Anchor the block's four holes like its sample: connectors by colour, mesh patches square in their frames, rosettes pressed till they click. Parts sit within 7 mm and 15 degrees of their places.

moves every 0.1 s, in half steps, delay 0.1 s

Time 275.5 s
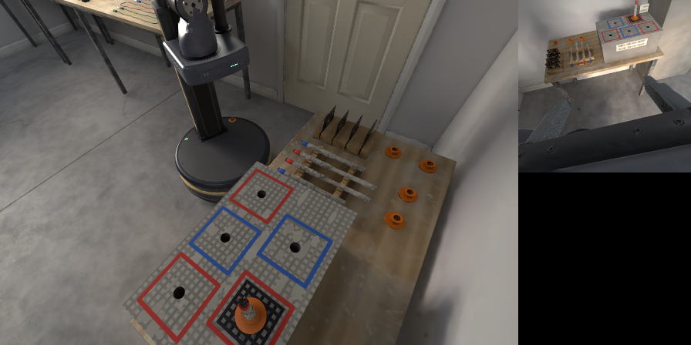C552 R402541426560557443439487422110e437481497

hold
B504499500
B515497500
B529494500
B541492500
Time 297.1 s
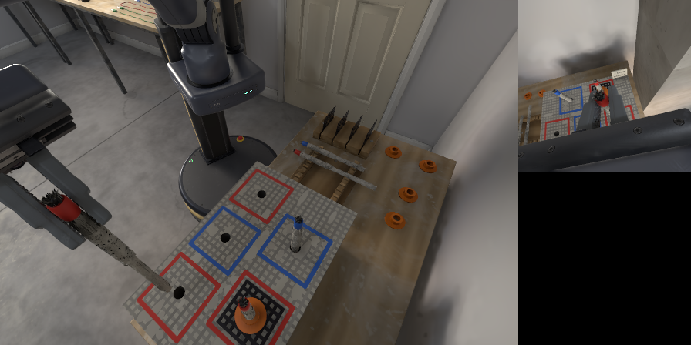C552 R460549271561566456442499419014e440512381

R500520502
hold
R500498502
hold
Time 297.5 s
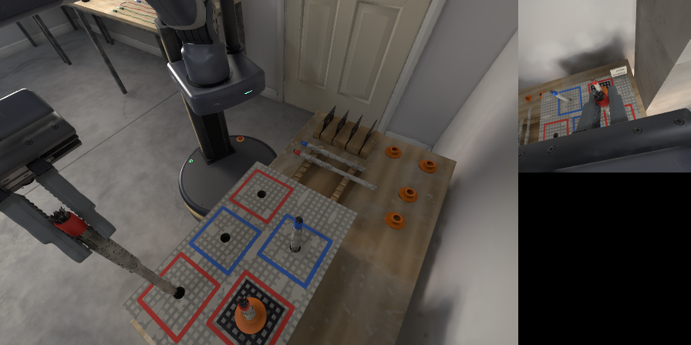C552 R460553270561566456441500419014e439514379

hold
R502502506
R506508508
R506514508
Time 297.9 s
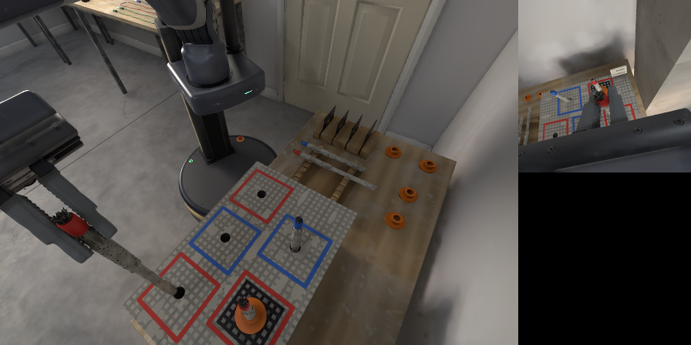C552 R460554271561566456442500419014e439514379

R502522506
R500526502
R500530502
R500548502
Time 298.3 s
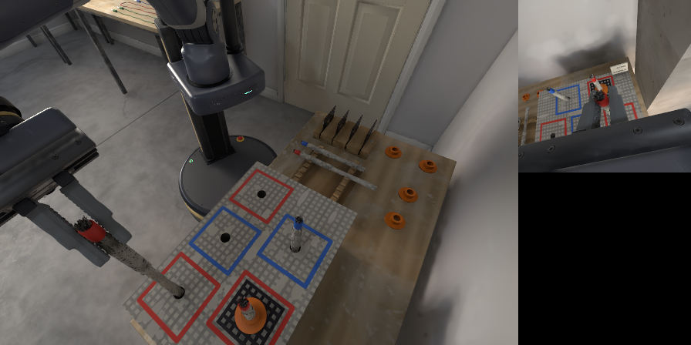C552 R461559271561566456442500419014e439513380

R498568502
R498588502500502500500
R500596502
R500596502
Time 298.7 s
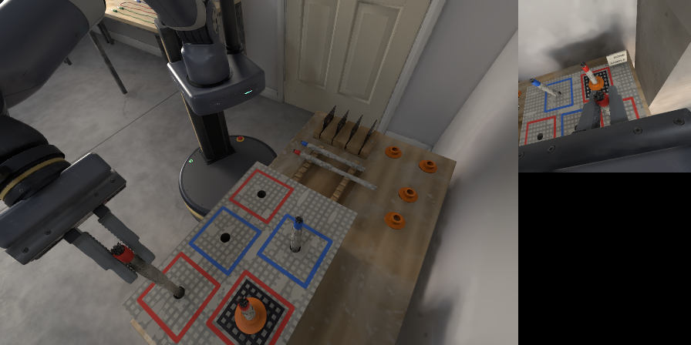C552 R460576271561566456441500419014e439515378

R500590502
R498566502
R500542502
R500522504
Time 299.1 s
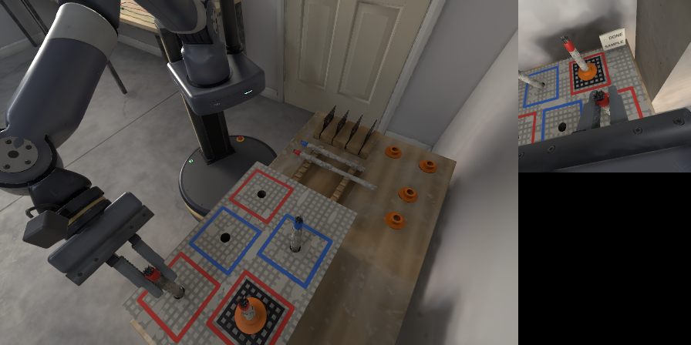C552 R461593271561566456441500419014e438521374

R500506502
hold
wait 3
R500496504
hold
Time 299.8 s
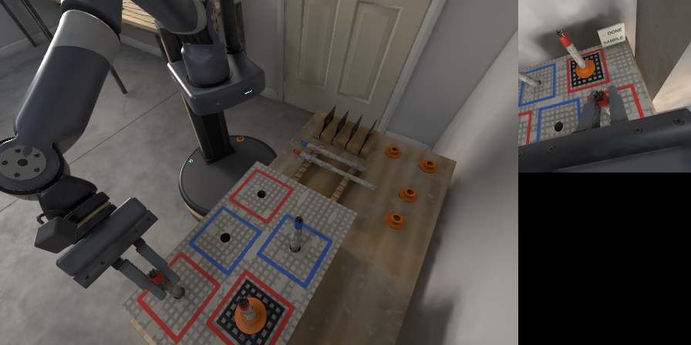C552 R461595271561566456441500419014e438522373

hold
hold
R500498502500500500520
hold
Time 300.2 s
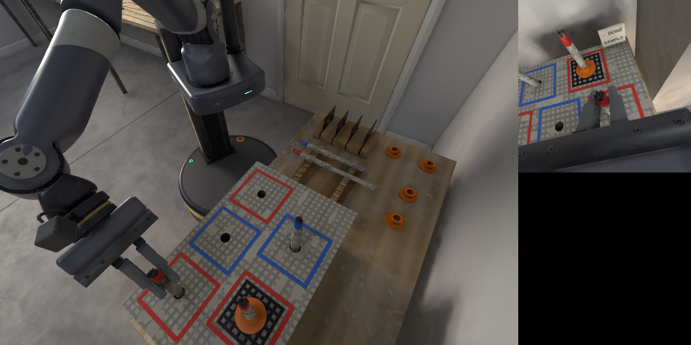C552 R461595271561566456441500419015e438522373

hold
hold
hold
hold
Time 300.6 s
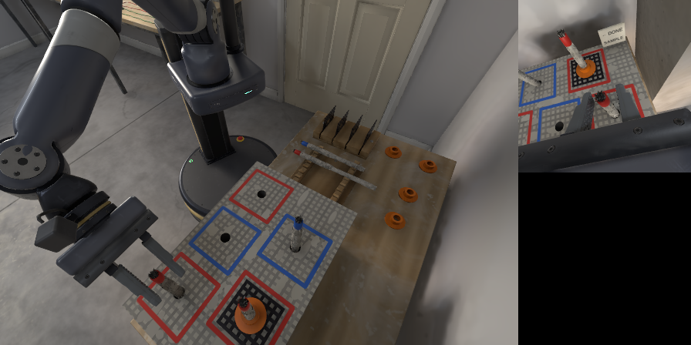C552 R461595271561566456441500419034e438522373

hold
hold
hold
hold
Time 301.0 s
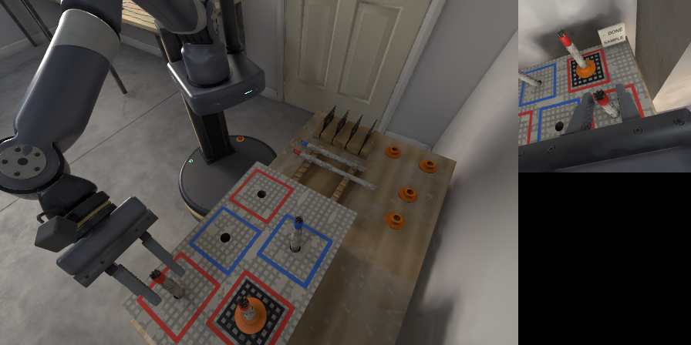C552 R461595271561566456441500419034e438522373

R498494506
R494484508
R480462515
R469440527498500502500
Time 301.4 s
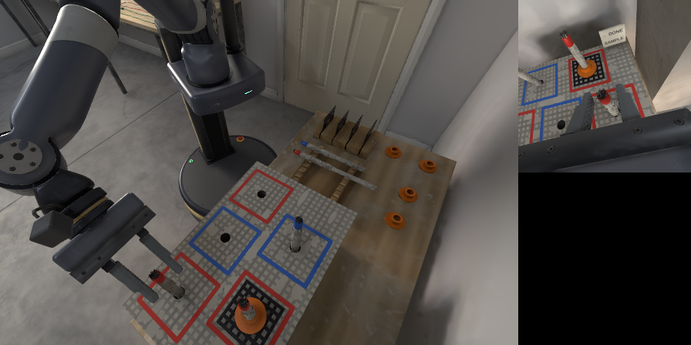C552 R460593272561566456441500419034e438521374

R473432545496500506500
R484436560492498512500
R508464574487496520500
R532494583481494531500
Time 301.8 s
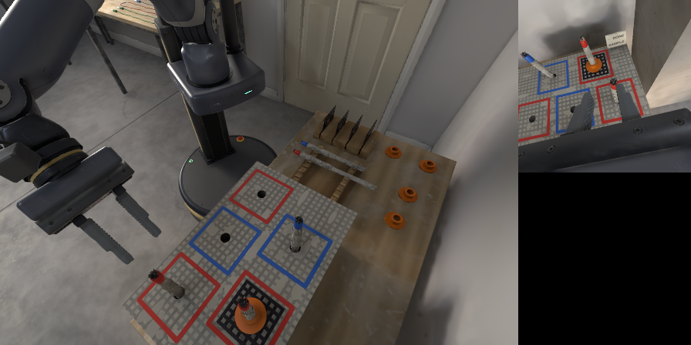C552 R455580283556568453442492419034e437509384

R548518591477490539500
R554530593475486547500
R555538595473480553500
R552542593473474557500
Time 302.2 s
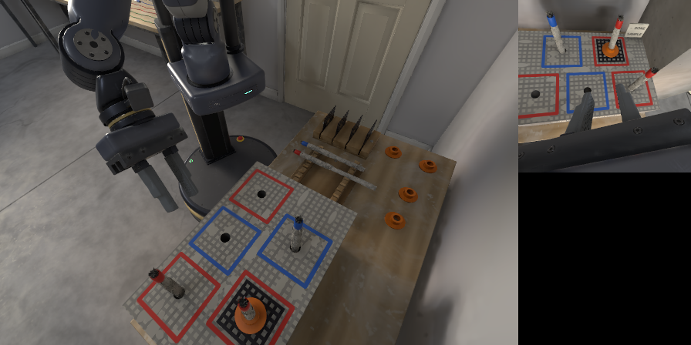C552 R467585305536574443461456419034e449492406

R548544589476466559500
R546540585476462561500
R544538583476458559500
R540538579477456555500
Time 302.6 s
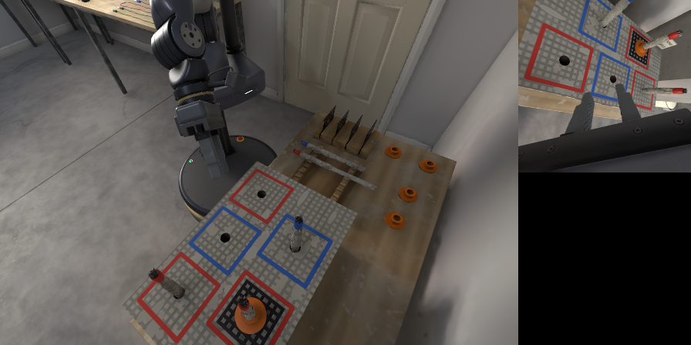C552 R477593321521575437503435424034e455488414

R538540579479452553500
R540538579479448551500
R544536581481442551500
R548540587483438550500
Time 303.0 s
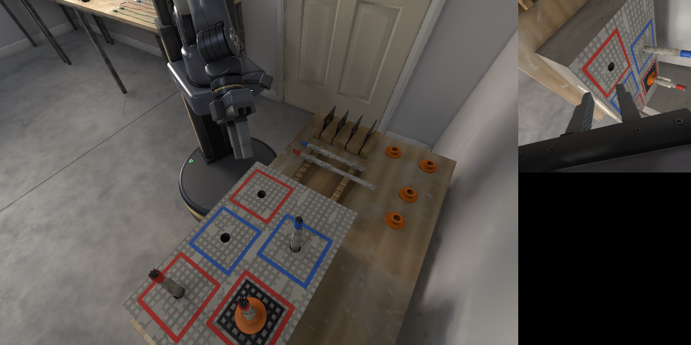C552 R486602339516571432556436447034e461487418

R548542589483436546500
R550542593483430544500
R552540593485430540500
R555542597485426538500
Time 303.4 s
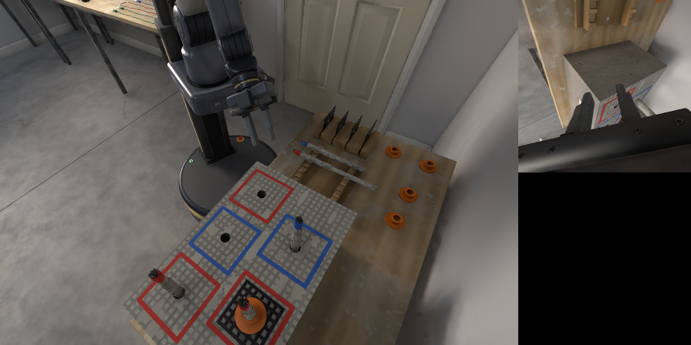C552 R497611359526570433591460494034e469488418

R555544595485426534500
R557546595485424532500
R560550590487424526500
R562558586487426522500
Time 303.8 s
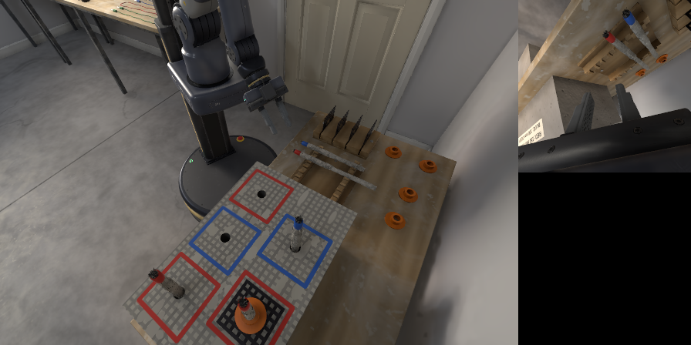C552 R510620380543571445586487550034e482493415

R560564564490440516500
R555566533494460510500
R542554505498480504500
R528538491
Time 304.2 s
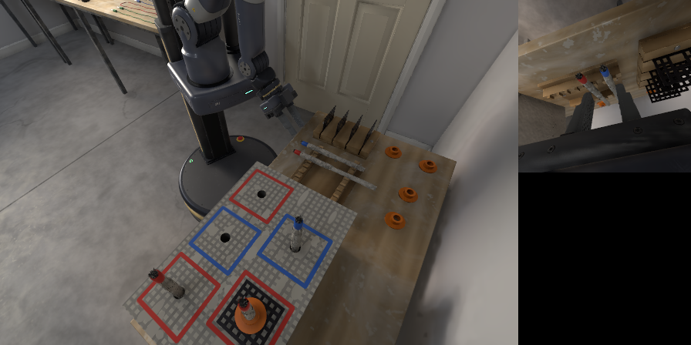C552 R523634391554574459560500580034e499506409

R512518490500500500500
R502506494
hold
hold
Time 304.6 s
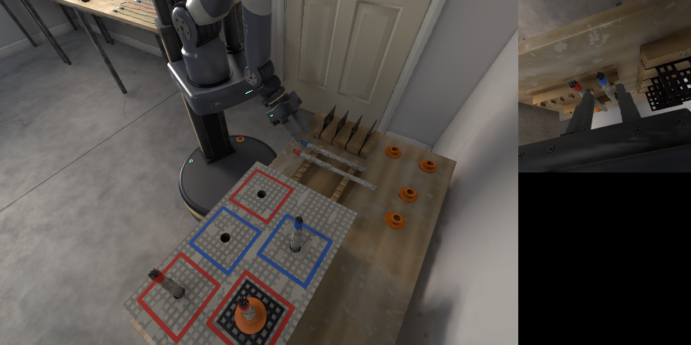C552 R526638390554574460559500580034e504511406

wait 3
R496500498
hold
R498500500
hold
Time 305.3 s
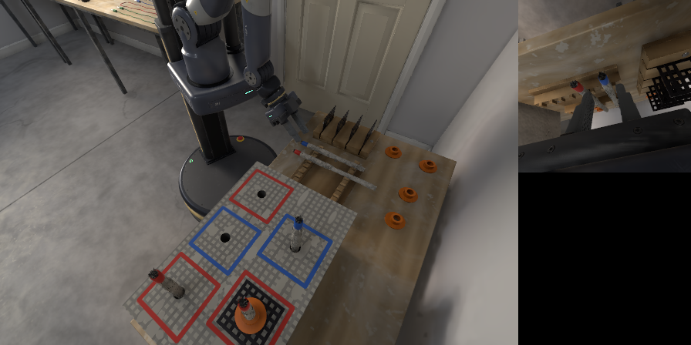C552 R525638389554574460560500580034e503511406

hold
R510516492
R522532485
R528538481
R528538481
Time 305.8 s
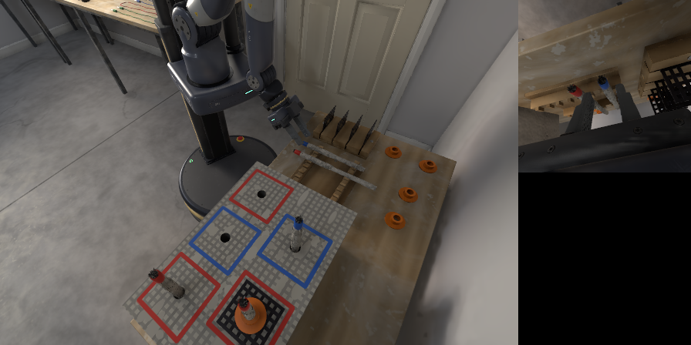C552 R528642388554574460560500580034e506515404

R520530485
R512518492
R504508496
hold
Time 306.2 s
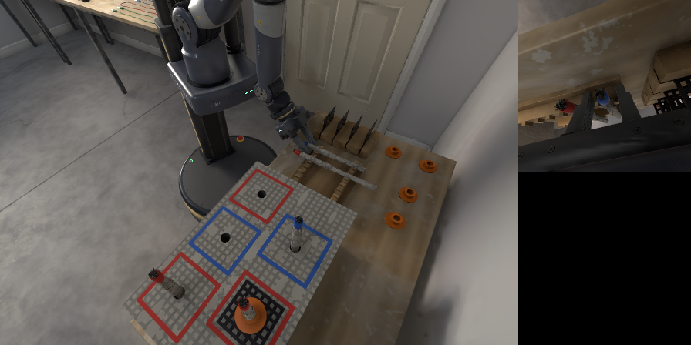C552 R532649385554574460560500580034e510522401

hold
hold
R498498500500500500466
hold
hold
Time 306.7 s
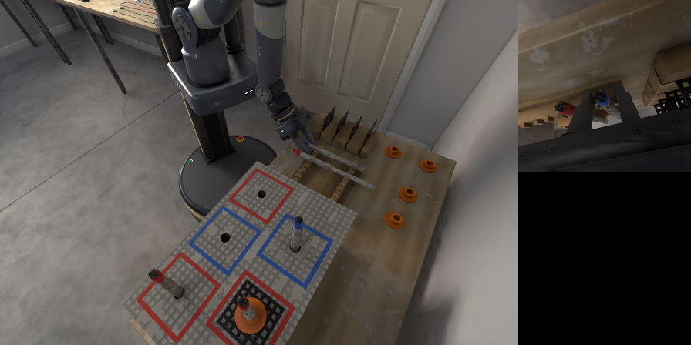C552 R533649384554574460560500580028e510522401

hold
hold
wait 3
R498494500
R498486500
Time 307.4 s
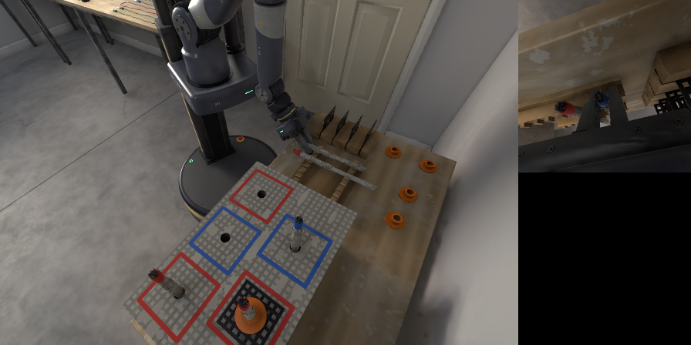C552 R533649384554574460560500580014e510522401

R498464500
R498440496498498500500
R489422476490496504500
R479414455482492508500
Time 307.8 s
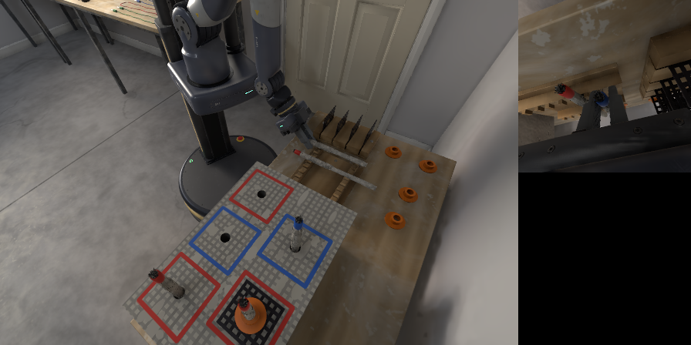C552 R533641384554574460559501581014e505514405

R470414435476488515500
R464422425472484519500
R462424415469482523500
R460428413467480527500
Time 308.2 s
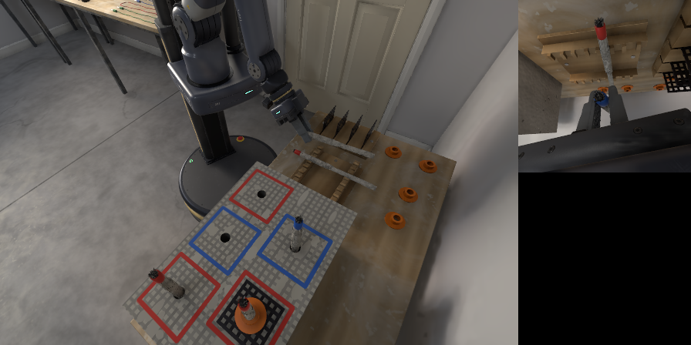C552 R527624371550572452550520584014e487498410

R458430413467480529500
R456430415467480531500
R454432415469478535500
R454432415471476539500
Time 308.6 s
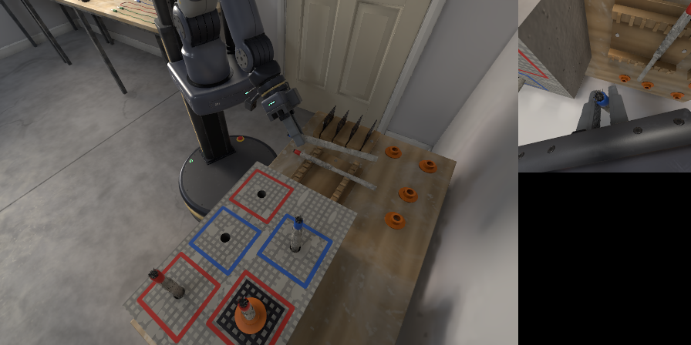C552 R517608352543569442528550582014e473490415

R452430417475476543500
R448428417477476547500
R444428419479474551500
R440426418481472555500
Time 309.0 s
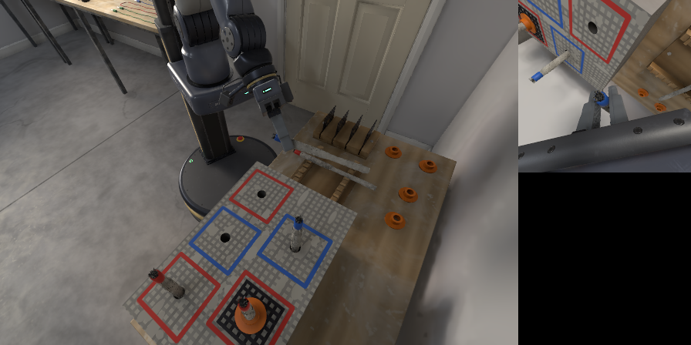C552 R507593334532570436493569572014e465487419

R438422416482468559500
R438424418482464565500
R438428422482462569500
R440436428486462568500
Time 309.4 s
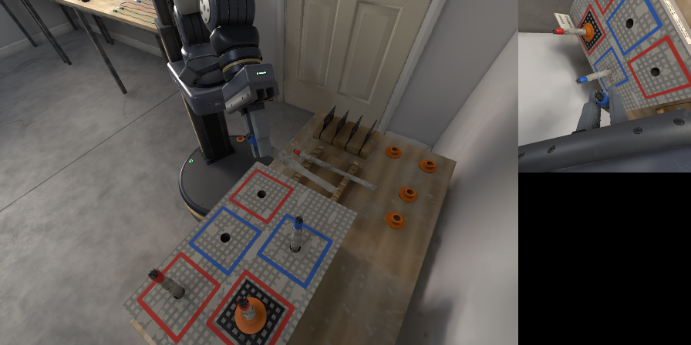C552 R494577316515572433446563556014e461486420

R440440430488460572500
R440444434492460574500
R446466443496468566500
R461490457497476552500
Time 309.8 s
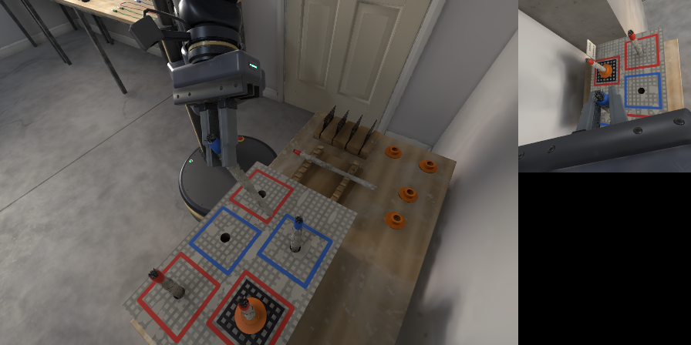C552 R480563300497571429408525529014e460488415

R475512475499486532500
R490524492498494512500
R498520500
hold
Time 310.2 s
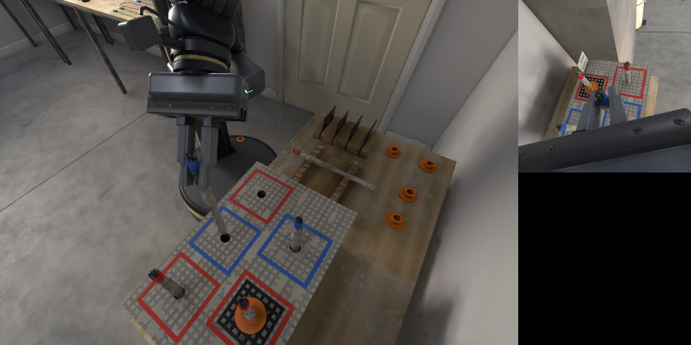C552 R475565293487568428401500517014e461490410

R500500502
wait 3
R500498502
hold
hold
R498504502
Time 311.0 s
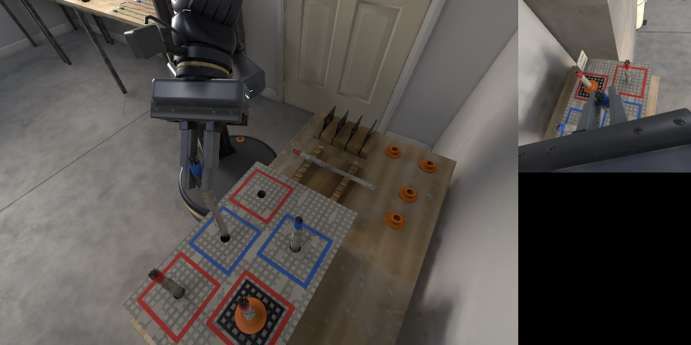C552 R475566294488568428401500517014e462490410

R496510502
R496516502
R498522502
R500528500
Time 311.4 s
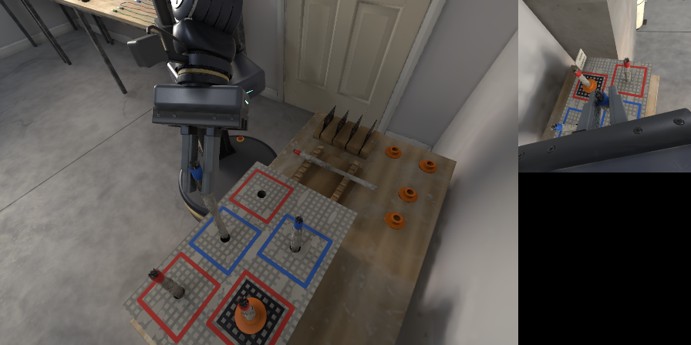C552 R474569294488568428401500517014e462491409

R500532500502500502500
R498548500
R498566502
R500578502
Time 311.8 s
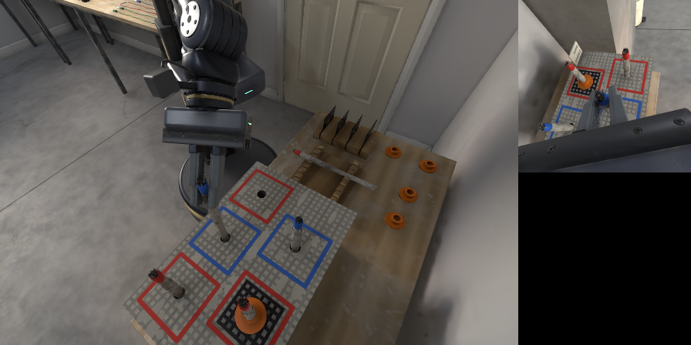C552 R474578293487569428401499517014e463493405

R500580502
R500564502
R498542502
R498520502
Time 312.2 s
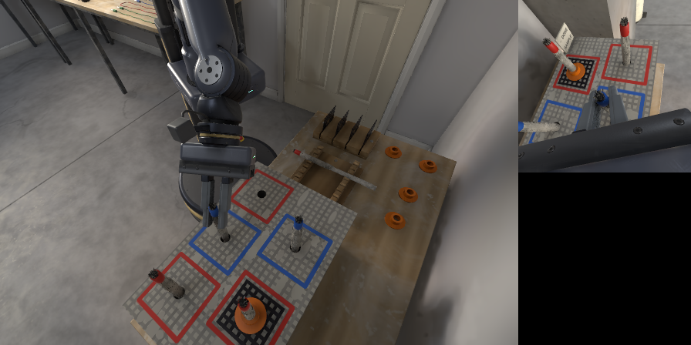C552 R475594293487568428401499517014e465498398

hold
hold
hold
hold
R500498502500500500520
